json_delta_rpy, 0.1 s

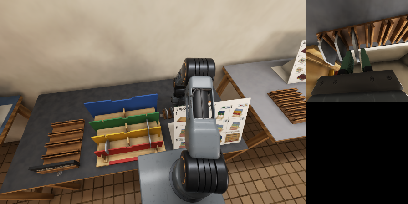R 479 -98 75, -34 0 -94, 0 -100 0, 22. Base. Camera 12 154 848, 57 -10 -81, -17 -99 0

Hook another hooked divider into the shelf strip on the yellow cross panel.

{"arm": {"position": {"x": -0.5, "y": 0.1, "z": -4.0}, "rotation": {"roll": 0.0, "pitch": 0.2, "yaw": 0.0}}}
